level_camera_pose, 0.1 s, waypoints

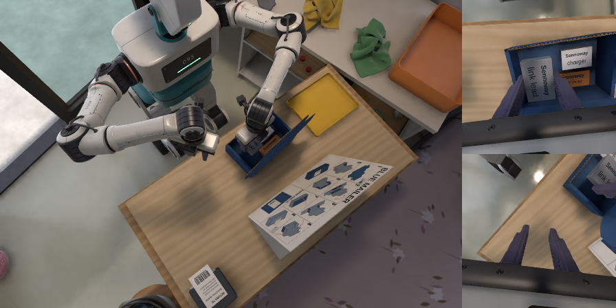R -65 891 281, 0 100 0, 95 0 -30, 40. L 117 988 358, 0 100 0, 74 0 68, 53. Base. Camera 1113, 4 95 30, 100 -5 0
R484723320500600500595500470040 L529747339500600500574500568053 B500500500

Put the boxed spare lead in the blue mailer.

R484723320500600499595500469040 L529763340500600500573500568043
